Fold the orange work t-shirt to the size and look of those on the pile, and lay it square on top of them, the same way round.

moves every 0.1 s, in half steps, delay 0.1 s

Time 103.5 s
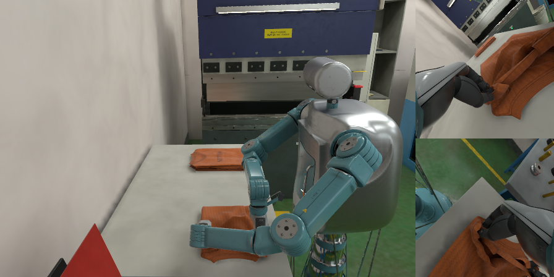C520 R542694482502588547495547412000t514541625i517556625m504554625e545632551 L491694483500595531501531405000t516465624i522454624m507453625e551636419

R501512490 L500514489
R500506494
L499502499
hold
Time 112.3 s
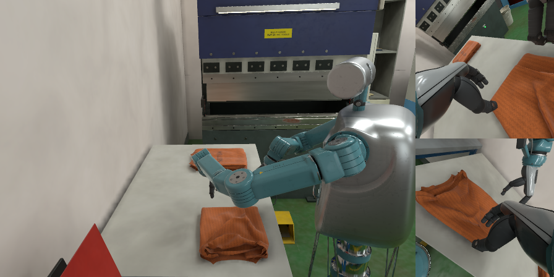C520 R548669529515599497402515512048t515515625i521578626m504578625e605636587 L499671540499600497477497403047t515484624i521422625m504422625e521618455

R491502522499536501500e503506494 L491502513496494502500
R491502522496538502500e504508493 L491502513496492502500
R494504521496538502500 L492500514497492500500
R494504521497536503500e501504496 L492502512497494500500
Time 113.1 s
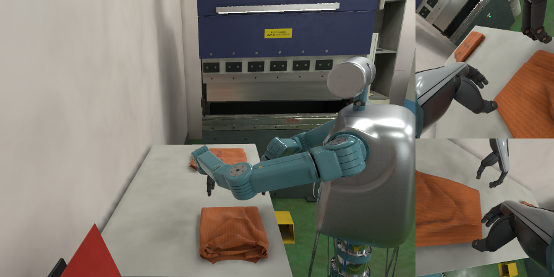C520 R545670538507599486421514559048t515515625i521578626m504578625e604634587 L495672545499600492487492401047t515484624i521422625m504422625e522616463

R498502520499536501500e487480505 L495502509497494500500
R498502517499536501500e487482502 L493502507497492500500
R497502519499536501500e489482500 L495500509497494500500
R497504519499536501500e489484500 L495502509497494500500
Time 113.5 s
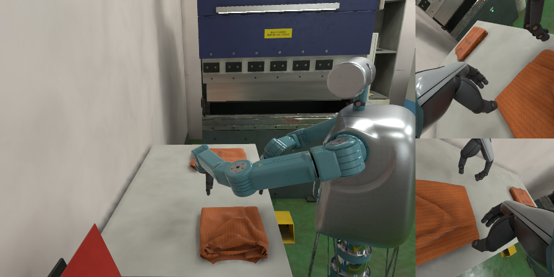C520 R544671542501599484442514580048t515515625i521578626m504578625e601630588 L494672547500599490492490401047t515484624i521422625m504422625e522615466

R498502517500534503500e487482499 L496502507499494501500
R499504516500532503500e487484499 L495500506499494501500
R498502514499532501500e487482499 L495500506497494500500
R498504514499530501500e489482498 L496502507497494500500
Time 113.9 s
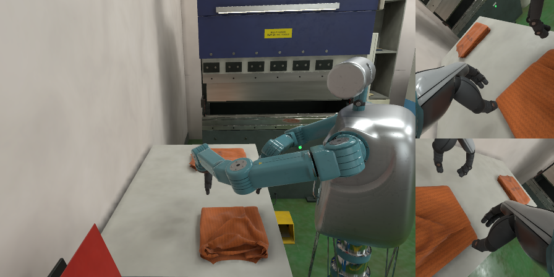C520 R543671546496599484461514591048t515515625i521578626m504578625e599626588 L493672548499599488496488401047t515484624i521422625m504422625e523615468

R498502514499530501500e490482499 L497500506499496501500
R499502513499528501500e490482499 L497500503500496500500
R499502513501526501500e489480500 L497502503499496499500
R499502513501522501500e489480500 L497502506497496500500
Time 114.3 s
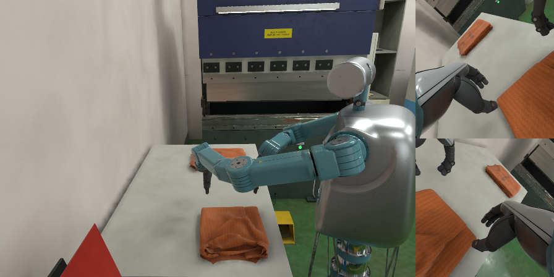C520 R543672548491598484482514597048t515515625i521578626m504578625e596622588 L492672549500599487500487401047t515484624i521422625m504422625e523614470

R499502510500520500500e490482499 L499502504499496501500
R499500504500512500500e494488500 L499500501
R500498500500504500500
R500500500
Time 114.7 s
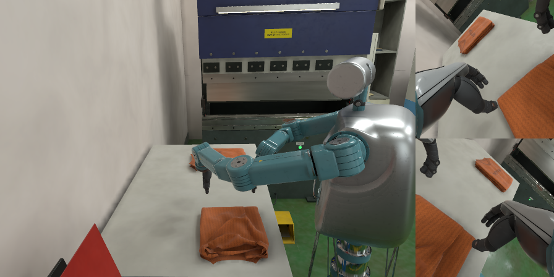C520 R543672550489598486493514599048t515515625i521578626m504578625e595620588 L492672550500599486502486401047t515484624i521422625m504422625e523614470

hold
hold
hold
R500506500e506522497 L500506500e503510503
R500520500e512562490 L500520500499500499500e504540504
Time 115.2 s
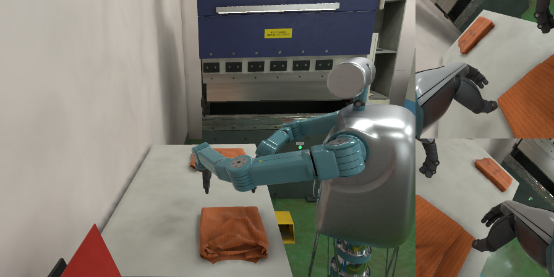C520 R542673550489598486494514599048t515515625i521578626m504578625e596621588 L492673550500599486502486401047t515484624i521422625m504422625e524615470

R500536500e507574493 L500538500e506570505
R500548500e497558503 L499550501e506582503
R499552501500500500500e490542507 L499552501e506580503
R500548500e489536509 L500546500e506576503
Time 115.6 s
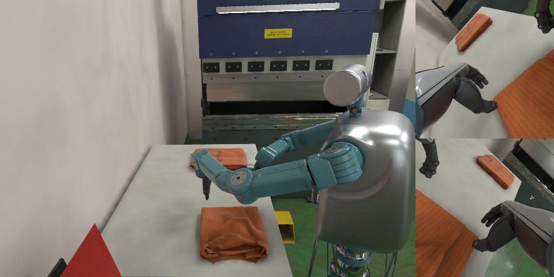C520 R542682550489598485494514599048t515515625i521578626m504578625e596634587 L492683550501599486501486401047t515484624i521422625m504422625e525631471

R500536500e488532510 L500536500e501568501
R500520500e488524510 L500518500e501554501
R500504500 Le503530503
hold
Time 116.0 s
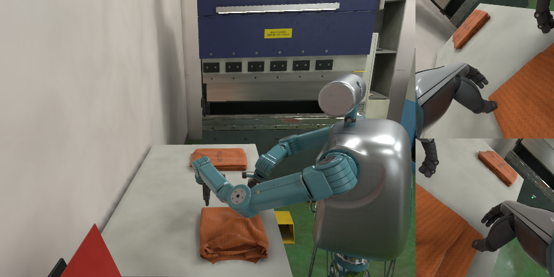C520 R542687550489598485494514599048t515515625i521578626m504578625e593639589 L492687550500599486502486401047t515484624i521422625m504422625e525643472

hold
L500502500500500500500
hold
Re497488503
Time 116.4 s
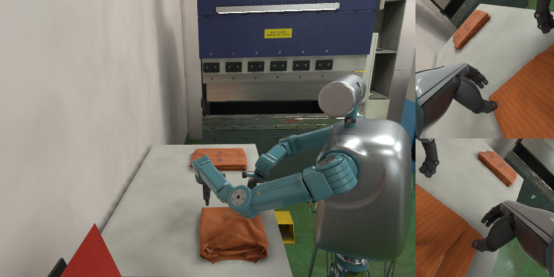C520 R542687550489598485494514599048t515515625i521578626m504578625e593639589 L492687550500599486502486401047t515484624i521422625m504422625e525642472

Re489464509
R500500500e484446512
Re481442509
R500500500500500500500e482440505
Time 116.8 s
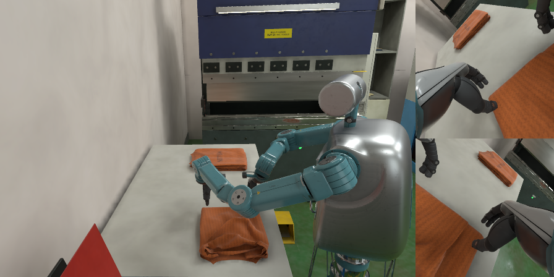C520 R543687550489598485493514599048t515515625i521578626m504578625e590630591 L492687550500599486501486401047t515484624i521422625m504422625e526642472

Re485446502
hold
hold
hold
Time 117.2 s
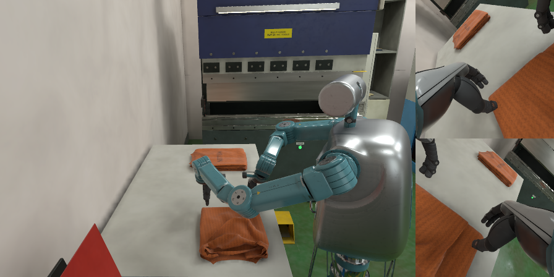C520 R543687550489598485493514599048t515515625i521578626m504578625e588623591 L492687550500599486502486401047t515484624i521422625m504422625e525642472

R500516500 L500518500
R500532500500498497500 L500536500
R500540500 L500542500
R499538501 L500540500
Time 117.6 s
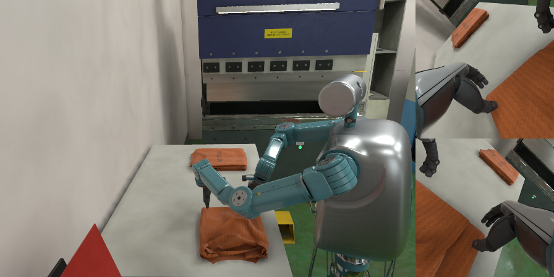C520 R542694550490598485493514599048t515515625i521578626m504578625e588626590 L492694550501599486502486401047t515484624i521422625m504422625e527644473

R500536500 L500534500501500501500
R501530499e498510493 L500528500
R500522500 L500522500
R499516501 L500518500
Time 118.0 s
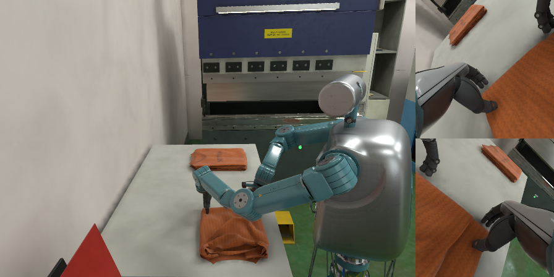C520 R543699550490598485493514599048t515515625i521578626m504578625e588628589 L492699550500599486502486401047t515484624i521422625m504422625e528646473

R500510500 L500512500
R500506500
R500504500 L500504500
hold
L499504499
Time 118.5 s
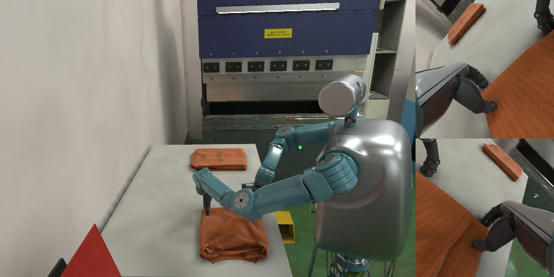C520 R543700550490598485493514599048t515515624i521578626m504578625e589629589 L492701550500599486502486401048t515485624i521422625m504422625e529647474

hold
hold
Rt500501499m500501501
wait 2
R500504500t500502500i500498500m500499501 Lt500497500i500501500m500502500
R500506500t500505501i500495500m500495501 Lt500494500i500505500m500505500
Ri500494500m500495500 Lm500505500
Rt500505500i500494500m500495500 L500506500i500505500m500505500
R500506500t500505500i500494500m500495500 L500506500t500495500i500505500m500505500
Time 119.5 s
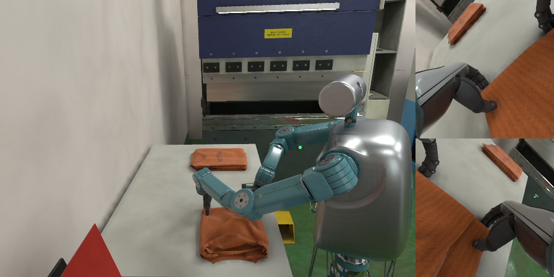C520 R543701550490598486493514599040t515518625i521572626m504573625e589629588 L492701550500599486502486401040t515482624i521427625m504427625e529647473

Rt500505500i500494500m500495500 Li500505500m500505500
Rt500505500i500494500m500495500 Lt501500500i500505500m500505500
R499506501t500506499i500494499m500495500 Lt501500500i500505500m500505500
Rt500507499i500494499m500495500 Li500505500m500505500
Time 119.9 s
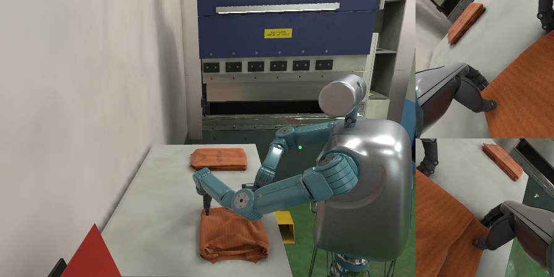C520 R543701550490598485493514599033t515519625i521566626m504568625e589630589 L492701550500599486502486401035t514483625i521432625m504433625e529647474

R500506503t500503499i500494500m500495500 L499508499i500505500m500505500
Rm500495500 Li500505500m500505500
Rt500502500i500495500m500495500 Li500505500m500506500
Rt500502500i500494500m500495500 Li500506500m500506500
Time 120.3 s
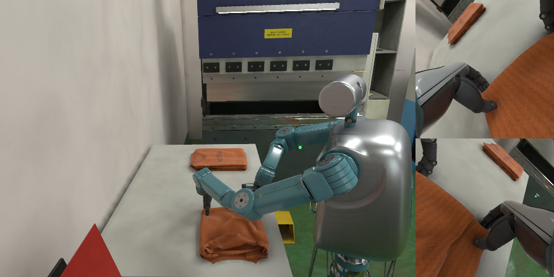C520 R543701550490598485493515599027t515519624i521560626m504561625e589630589 L492701550500599486502486401030t515484625i521438626m504439626e529647474

Ri500494500m500495500 Li500506500m500506500
Ri500493500m500495500 Li500506500m500506500
Ri500493499m500494500 Li500507499m500507499
Ri500492499m500494500 Li500507499m500507499
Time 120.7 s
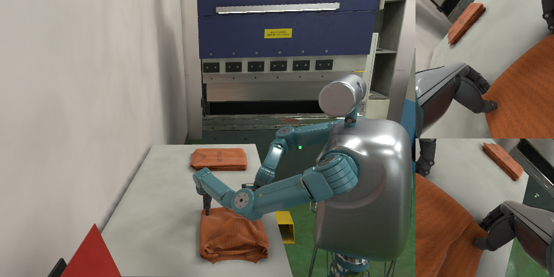C520 R543701550490598485493515599022t516519625i522555626m504556626e589630589 L492701550500599486502486401026t515485625i521443626m504444626e529647474

Ri500493498m500494499 Li500507499m500507499
Rm500493499 Li500506499m500506499
Rt500510499i499496498m500497498 Li500506499
Rt501522496i498489496m500494497 Lt501482498i499507497m501504498
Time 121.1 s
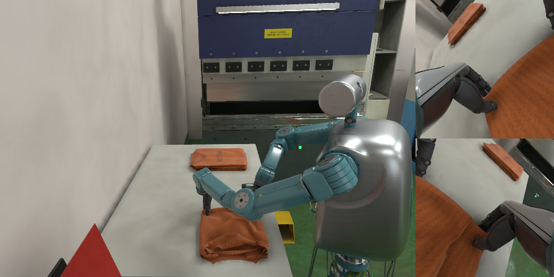C520 R543701550490598485493515599018t516517625i522550625m504551626e589630589 L492701550500599486502486401020t515485625i521450626m504451626e529647474

Rt502533491i497483492m501491494 Lt502470494i498514494m501507496
Rt502535489i497481490m501489494 Lt503462489i497518491m501511494
Rt502532489i497482491m501490495 Lt503466489i498515492
Rt502532489
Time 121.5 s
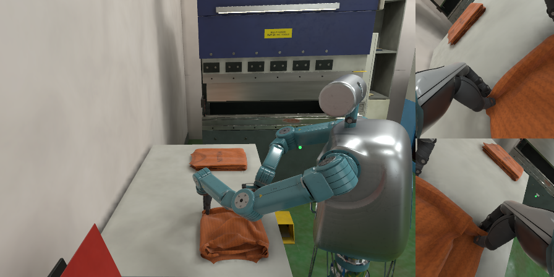C520 R542701550490598485493515599008t516524624i521546624m504548624e589630589 L492701550500599486502486401004t515475624i521457623m505456623e529647474

Rt502533489i497482490m501489495 Lt503468489
Rt502534489 Li498516491
Rt502535488 Lt503468489m500507496
Rm501489494
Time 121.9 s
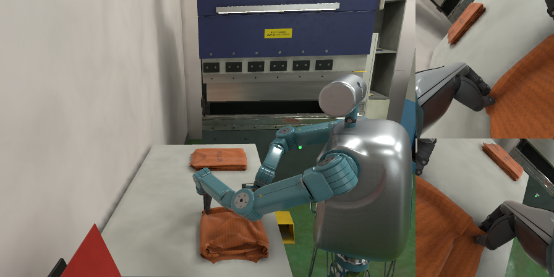C520 R542701550490598485493515599007t516525624i521546624m505548625e589629589 L492701550500599486502486401003t515474624i521455624m505456624e529647474

Lt503468489
R500508503
hold
hold
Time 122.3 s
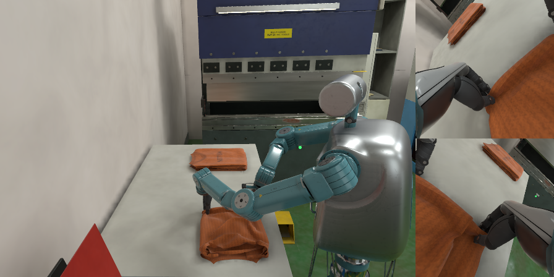C520 R542701550490598485493515599007t516525624i521546624m502547625e589629589 L492701550500599486502486401003t515473624i521455624m504456624e529647474

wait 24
Lt503468488
hold
hold
hold
R501500501 L499498499
R501490501 L499488499
R500480500 L500480497
R500472497 L500472497
R500468494 L500466494
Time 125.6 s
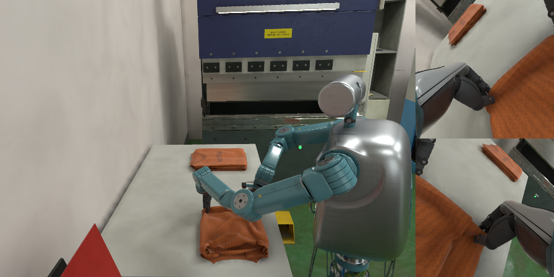C520 R543697550490598485493514599007t516525624i521546624m502547625e588628589 L492697549500599486502486401003t515473624i521454624m504456624e528646472

R500466494 L498464493
R500464494i497481490 L498464493
R500464492 L500464492
R500462489t502534488e491476495 L501462490
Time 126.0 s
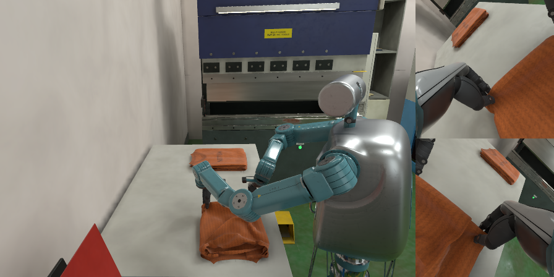C520 R542689548490598485493514599007t516525624i521546624m502547625e587624589 L492689548500599487502487401003t515473624i521454624m504456624e526644470

R501462487t502535488 L500462489
R500464489 L499464486
R498466487 L501466487
R499468486 L498468487
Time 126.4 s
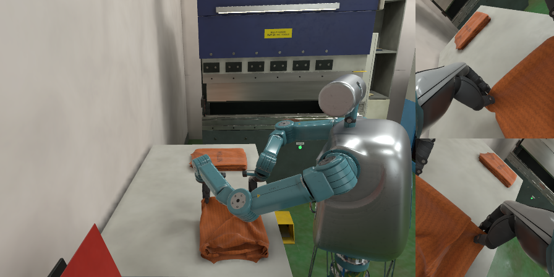C520 R542682546490598485493514599006t516525625i521546624m502547625e586620588 L492682545500599487502487401003t515473624i521454624m504456624e524642467

R499472486t502535487 L500472489
R500476489e493478493 L500476489
R501480490e493474493 L500480489
R500488494 L500488494
